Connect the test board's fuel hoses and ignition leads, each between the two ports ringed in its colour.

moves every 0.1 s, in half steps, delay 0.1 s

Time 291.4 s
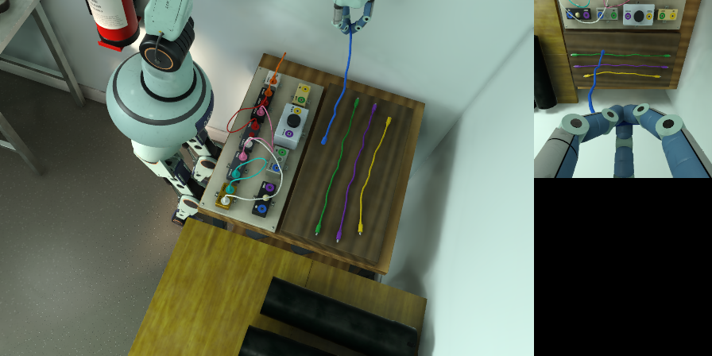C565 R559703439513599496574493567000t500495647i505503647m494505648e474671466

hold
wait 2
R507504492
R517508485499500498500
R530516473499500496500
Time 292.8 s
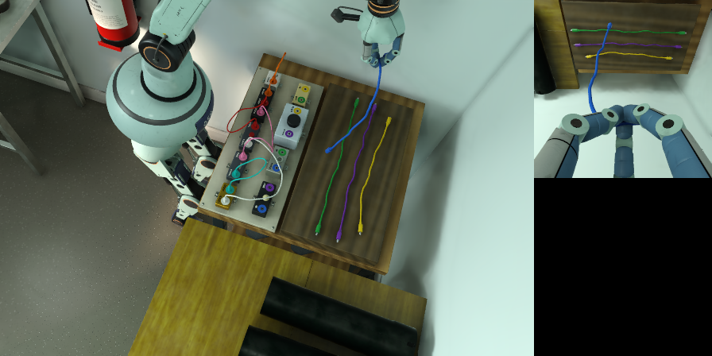C565 R578712423520598494573490568000t500495647i505503647m494505648e489677459

R544522463496498495500
R544524463498498494500
R543524461498500494500
R542526462498500494500
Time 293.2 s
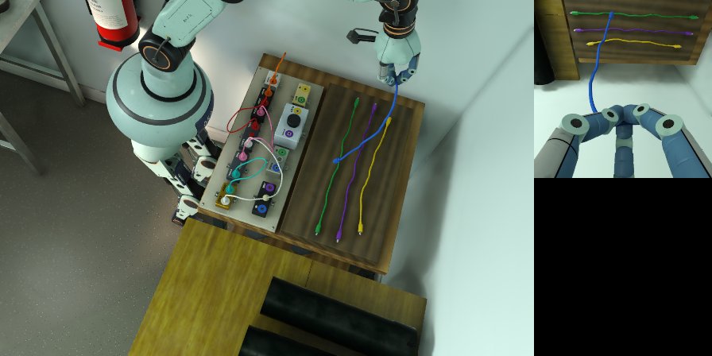C565 R587717414523597493572488569000t500495647i505503647m494505648e497682454

R543530464498500494500
R540534466496500495500
R536538468496498495500
R532544472497498492500
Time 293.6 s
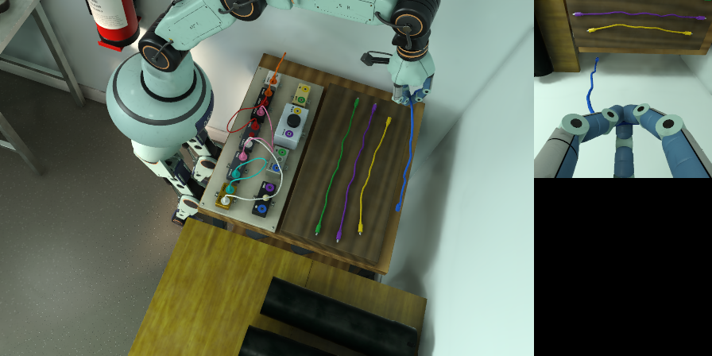C565 R597724406526596491571487569000t500495647i505503647m494505648e505689448

R528550477497500492500
R521546485
R516542491498500497500
R511534492
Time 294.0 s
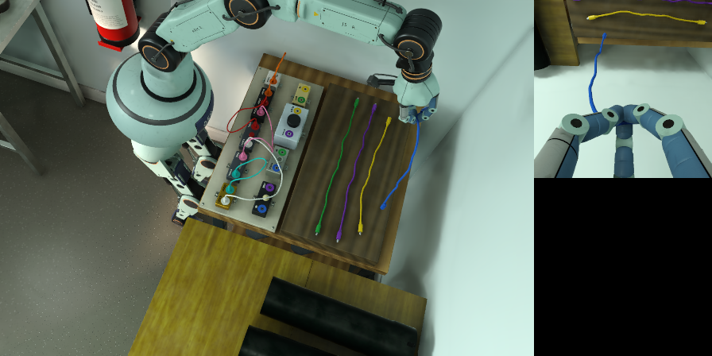C565 R603734401530595490570485570000t500495647i505503647m494505648e508691446

R508524494499500496500
R505516496
R503510498
hold
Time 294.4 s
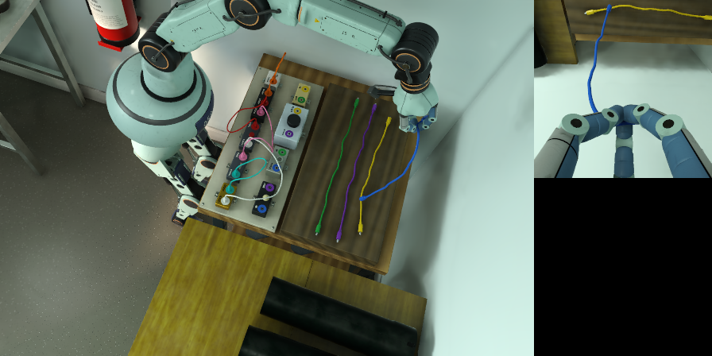C565 R605740400533594489570484570000t500495647i505503647m494505648e508691446

hold
hold
hold
hold
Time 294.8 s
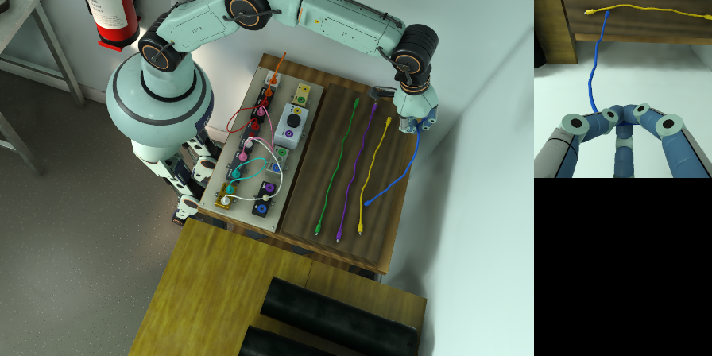C565 R605740400533594489570484570000t500495647i505503647m494505648e508692446

hold
hold
hold
R506508491
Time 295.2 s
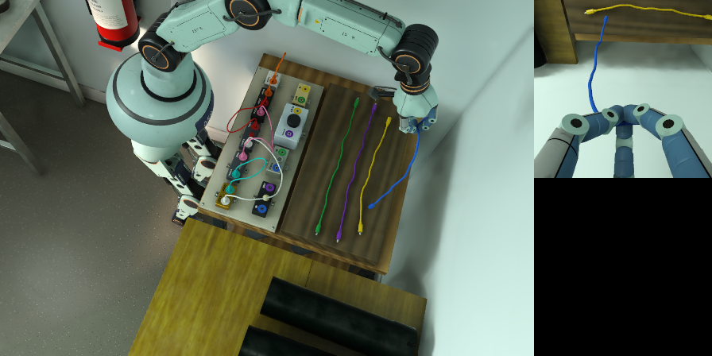C565 R605740400533594489570484570000t500495647i505503647m494505648e508692446

R509518481
R508536484500498503500
R505550496501498504500
R491548524500498507500
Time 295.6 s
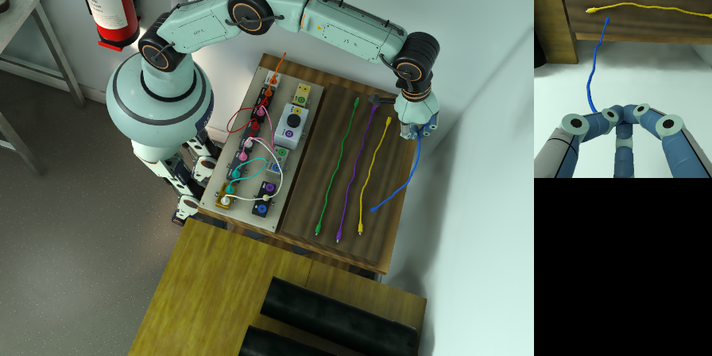C565 R607745397532594489569484570000t500495647i505503647m494505648e510694444

R478538551502496509500
R472532567502496509500
R475532568502498509500
R478534568502498509500
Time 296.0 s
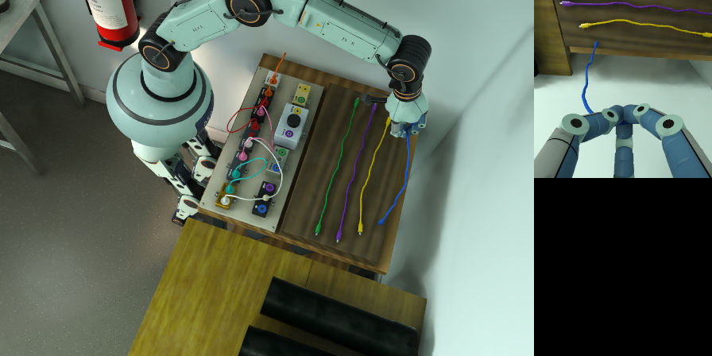C565 R603754406527596491569488572000t500495647i505503647m494505648e507690449

R480536567503496508500
R481536569503496508500
R482536567504496509500
R484538566503498510500
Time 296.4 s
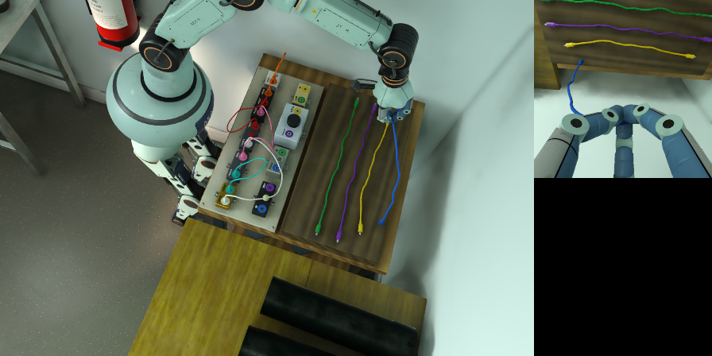C565 R598762421521597493567491573000t500495647i505503647m494505648e504686455

R484542563502498509500
R486544562503496508500
R488548561503496508500
R488552558503496508500
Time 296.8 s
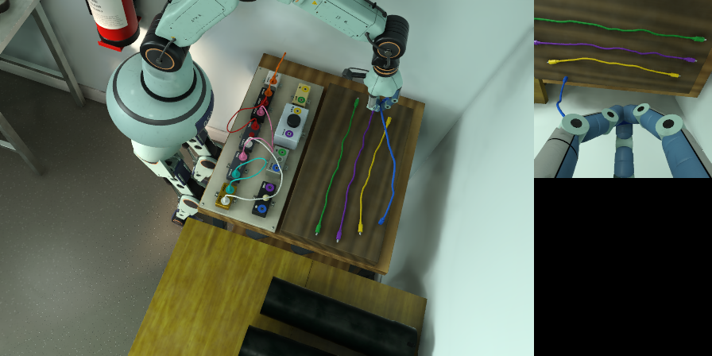C565 R594770435515599495566494575000t500495647i505503647m494505648e504685460

R490552554503496508500
R490556554504496509500
R491558551504498509500
R491560549503498508500
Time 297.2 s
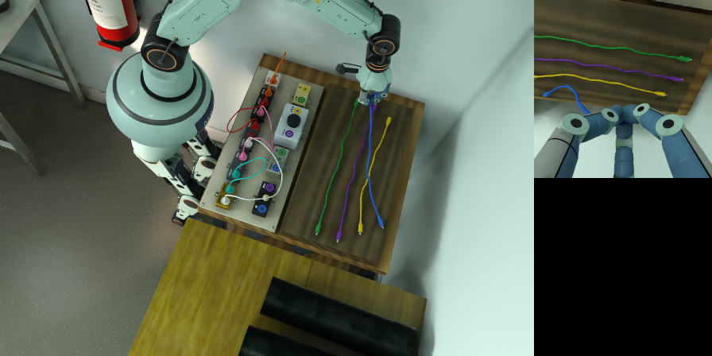C565 R591782448509600497564496576000t500495647i505503647m494505648e507686463

R491562549503496508500
R493562548503496508500
R493564545502498506500
R492566543501498504500
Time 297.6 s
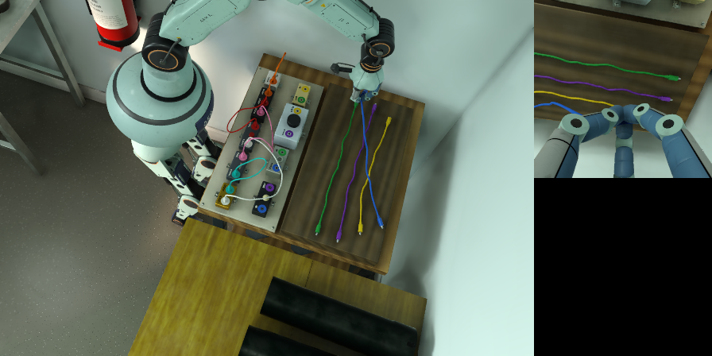C565 R589796458503600499563499578000t500495647i505503647m494505648e512690466

R491568541502498503500
R492568540
R493568535501500502500
R495570534
